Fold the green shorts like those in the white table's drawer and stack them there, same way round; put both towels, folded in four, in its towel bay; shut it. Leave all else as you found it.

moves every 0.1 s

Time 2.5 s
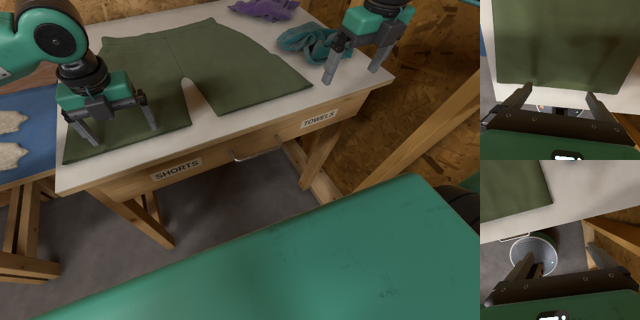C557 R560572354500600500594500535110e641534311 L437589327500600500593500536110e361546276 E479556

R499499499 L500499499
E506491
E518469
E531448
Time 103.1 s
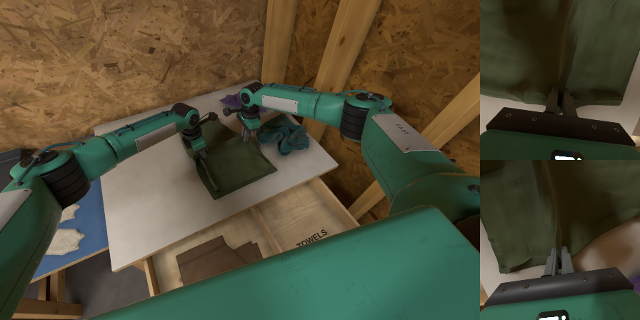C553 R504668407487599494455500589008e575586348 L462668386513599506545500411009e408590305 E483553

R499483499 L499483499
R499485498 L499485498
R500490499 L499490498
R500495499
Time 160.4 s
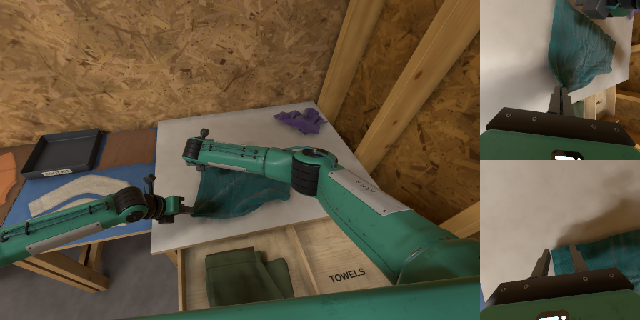C549 R463674396500588547600500500041e545601329 L458666339552578533584446495002e357600267 E494549

R495508503
hold
R501498499
hold
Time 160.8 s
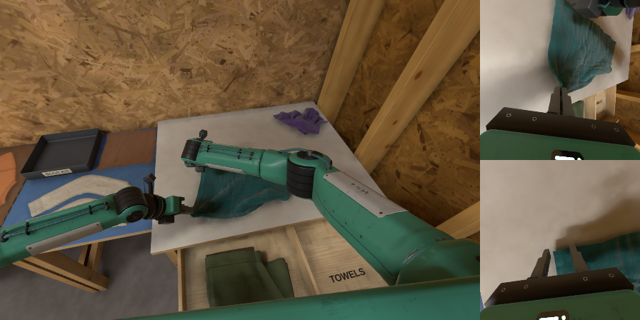C549 R462676397500588547600500501041e542602328 L458666339552578533584446495002e357600267 E494549

hold
hold
R501503499
R501507499
R501509499
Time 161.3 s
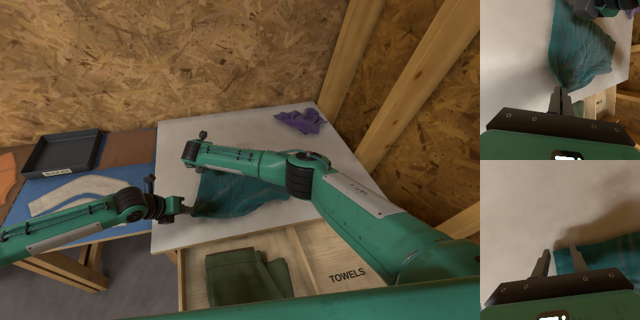C549 R462678397500588547600500501041e541603328 L458666339552578533584446495002e357600267 E494549

R501508499
R502508499
R501508498
R501505498
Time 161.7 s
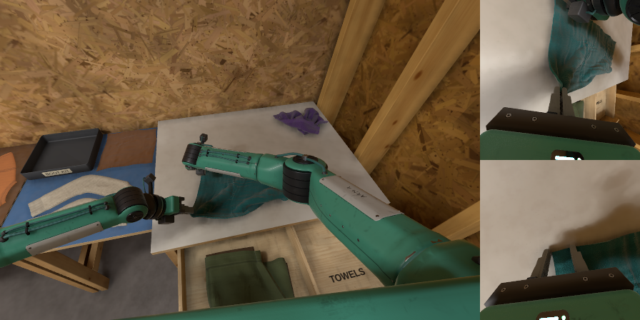C549 R462681397500588547600500501041e539604327 L458666339552578533584446494002e357600268 E494549

hold
hold
R503505498499500501490
R505505498
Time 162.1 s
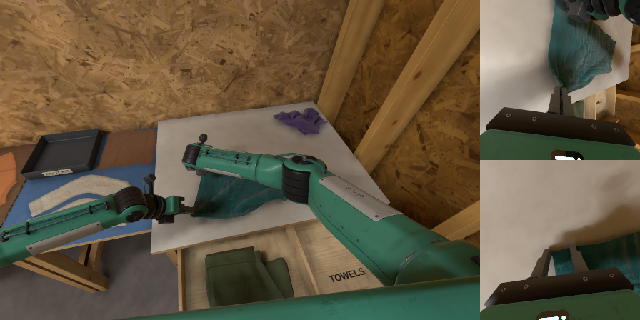C549 R462681398500588547600499501037e539604327 L458666339552578533584446495002e357600268 E494549

hold
hold
hold
hold
R503505498500500501490
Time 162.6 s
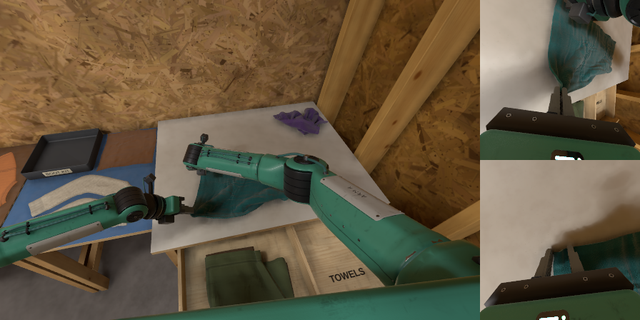C549 R463681398500588548600500501030e540604327 L458666339552578533584446495002e357600268 E494549

R505505498
R503505498499500501500
hold
hold
hold
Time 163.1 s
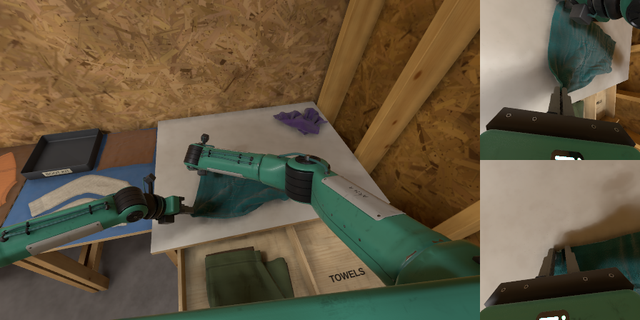C549 R463681398500588548600500501021e541604327 L458666339552578533584446495002e357600268 E494549

hold
R504505498499501500491
R505505498
hold
R503505499
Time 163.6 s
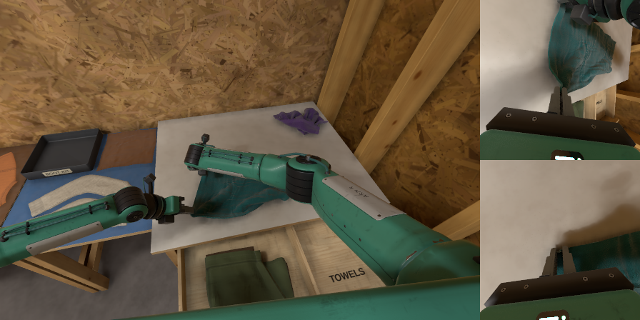C549 R464681398500588548600499500012e541604327 L458666339552578533584446495002e357600268 E494549

hold
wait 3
R503505498499500500494
R504505498499500500494
hold
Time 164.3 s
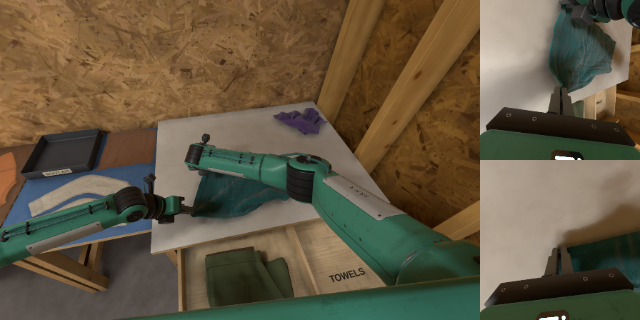C549 R464681398500588547600499501006e542604327 L458666339552578533584446495002e357600268 E494549

R504505499
hold
R504505498500500500490
hold
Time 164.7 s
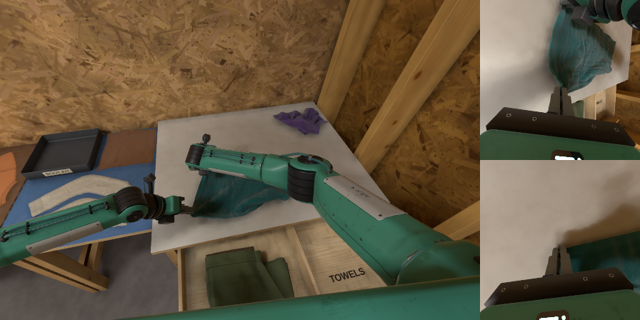C549 R464681398500588548600500501004e542605327 L458666339552578533584446495002e357600268 E494549

R503505499499500500500
hold
hold
R502496499499499500500 L503494499500499502500
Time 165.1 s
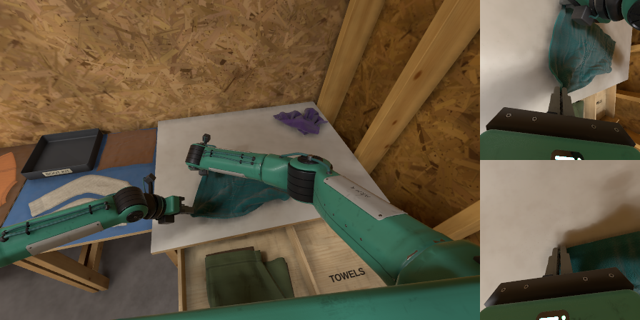C549 R464680397500588547600500501004e542604327 L458666339552579533584447495002e357600268 E494549

R501486499499497500500e506492506 L505488499500499503500
R500479500500496501500e507489508 L507486499500499504500
R500477499500496500500e507489506 L507486497500498504500
R499477498500496500500 L506486497501498503500
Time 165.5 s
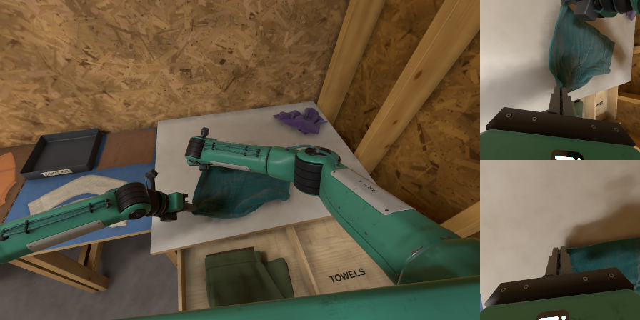C549 R464672397497588547600500507004e546600330 L461660338547581535587451496002e358599269 E494549

R498477499500496500500 L505486497501498503500
R499476500500496500500 L506486498501498503500
R499477500500496500500 L506487499501498503500
R499478500500496501500 L507487498500498503500
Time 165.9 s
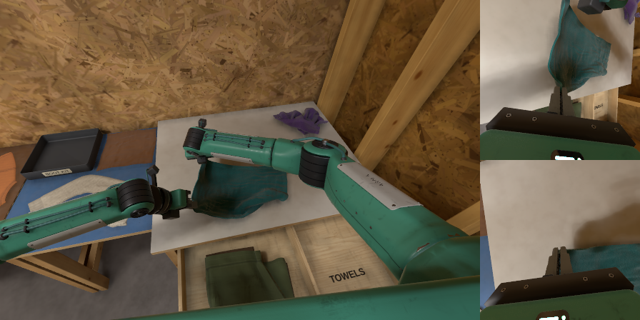C549 R463662397494588547599500513004e549596332 L463654338542583537589455498002e359599271 E494549

R499477499500496500500 L507487498500498504500
R499477499500496500500e504488505 L506487497501498504500
R499477499500496500500e503486506 L506486498501498503500
R499478499500496500500 L506486498500499503500
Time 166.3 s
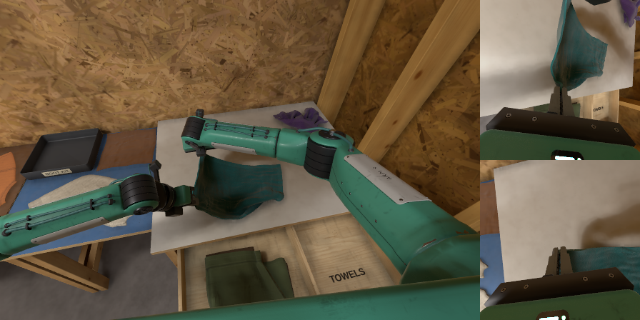C549 R462652397492588546598500519004e552591335 L465648337537584539591459500002e361599275 E494549

R499477499500496500500 L506486498500499504500
R499473500 L505479498501498503500
R498469499 L504472498501498503500
R498467498 L504469498500499503500
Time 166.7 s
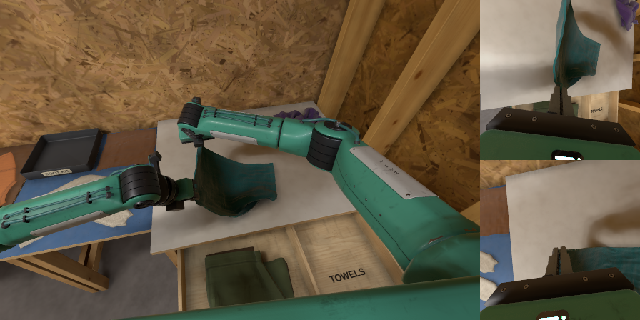C549 R461640397490588546598500521004e553586337 L467638337533585540593463502002e363598280 E494549

R498467498 L504469498500499503500e504486516
R498467498 L503470498500498503500e504485516
R498467498 L503469498501498503500
R498467498e497482504 L504469498501499503500
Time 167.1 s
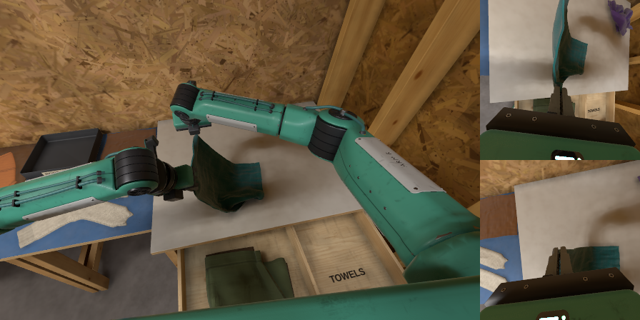C549 R460626397490588546598500521004e553580338 L468624336528586542594467504002e364592286 E494549

R498467498 L504469498500499503500
R498467498 L504469499500499503500
R498467498 L504469499501499503500
R498467498 L504470498501498503500
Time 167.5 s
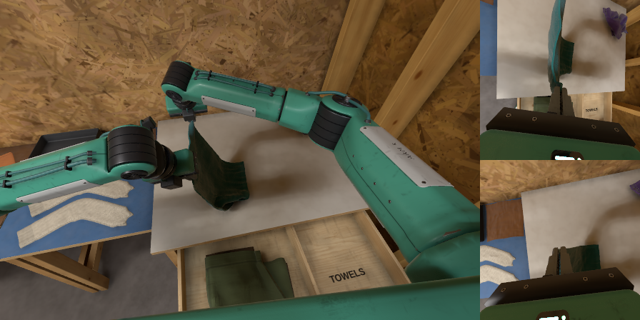C549 R458612396490588546598500521004e552572340 L469611336524587543595471505002e368586293 E494549

R498467498 L504469498500498503500
R498467498e495482502 L504469498500499503500e507482515
R498467498e494481501 L503469499500499502500e506480513
R496467498e493482500 L500469498500499501500
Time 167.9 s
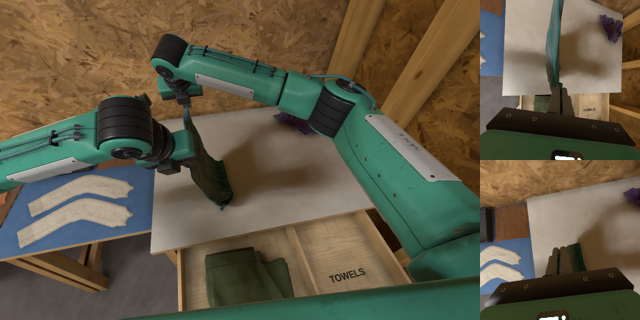C549 R457597395490588546598500522004e550564340 L470597336521588543596474507002e371578299 E494549

R495468498 L496469497
R495468498 L494469497500500501500
R495468497 L494468498
R494467498 L495468498
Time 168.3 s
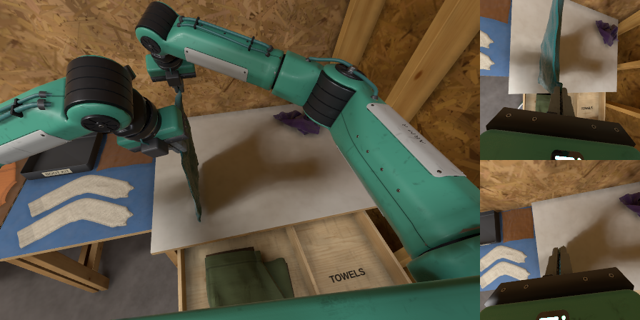C549 R454583395490588546598499522004e546557340 L467583335520588544596474507002e371570301 E494549

R495468498 L495468498
R495468497 L495468498
R495467497e489480496 L495468497
R495467498e489479495 L495469497
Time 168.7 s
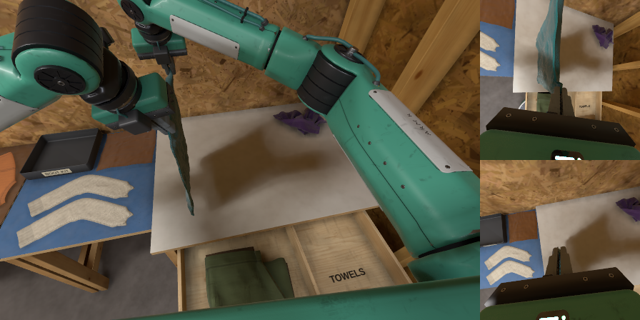C549 R451569394490588546598499522004e542548339 L464569334520588544596474507002e370561302 E494549

R495469498500500501500e489482495 L495470498
R498481498 L497481498
R501494498
L502499500
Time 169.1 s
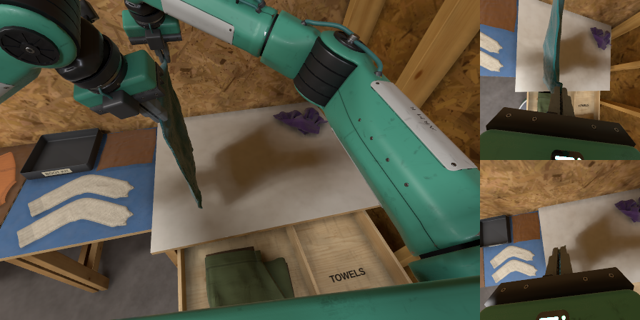C549 R450563394490588546598500521004e539543338 L463563334520588544596474507002e370557302 E494549

hold
hold
hold
L502499497
